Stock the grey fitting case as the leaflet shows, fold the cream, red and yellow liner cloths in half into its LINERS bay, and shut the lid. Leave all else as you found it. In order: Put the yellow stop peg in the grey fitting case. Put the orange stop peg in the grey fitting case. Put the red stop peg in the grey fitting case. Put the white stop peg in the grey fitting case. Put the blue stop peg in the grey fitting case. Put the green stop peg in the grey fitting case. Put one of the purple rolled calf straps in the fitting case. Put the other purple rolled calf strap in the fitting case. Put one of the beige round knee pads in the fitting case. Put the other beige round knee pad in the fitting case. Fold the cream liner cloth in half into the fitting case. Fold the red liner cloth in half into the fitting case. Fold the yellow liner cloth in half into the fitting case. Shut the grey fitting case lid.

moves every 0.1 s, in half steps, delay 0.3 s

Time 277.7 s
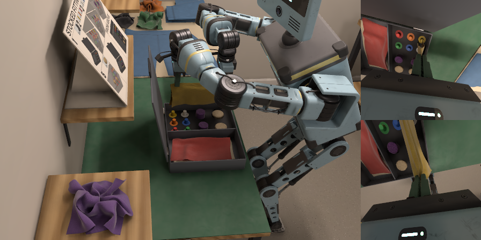C542 R551736564500600500490500599004e535693640 L502734560497600500490500600002e547693498

B500521500
B500516501
R500500503 B500510500
B500505500
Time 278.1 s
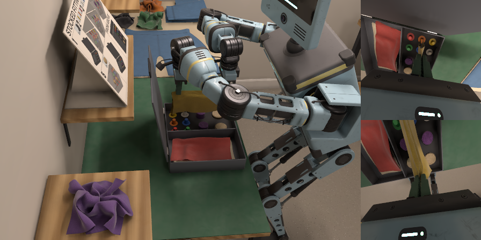C542 R552736552500600500490500599004e536693627 L503734547497600500490500600002e548693485

hold
hold
hold
hold
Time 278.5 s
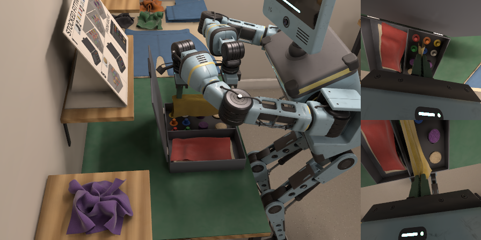C542 R553736547500600500490500599004e537693622 L504734542497600500490500600002e548693480

hold
R501500489497500500500 L501500489497500500500
R504500476 L504500476
R503500469497500500500 L503500469497500500500
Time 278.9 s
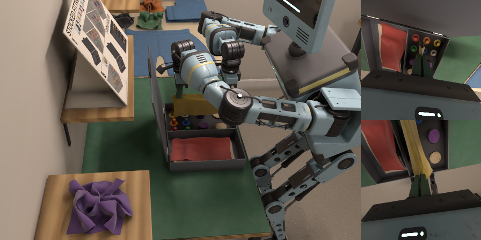C542 R553736547500600500490500599004e537693622 L504734542497600499490500599002e548693480

R502500467496500498500 L502500467494500499500
R501500470494500499500 L501500470
R504500471494500499500 L503500472494500499500
R504500468494500499500 L503500466494498499500
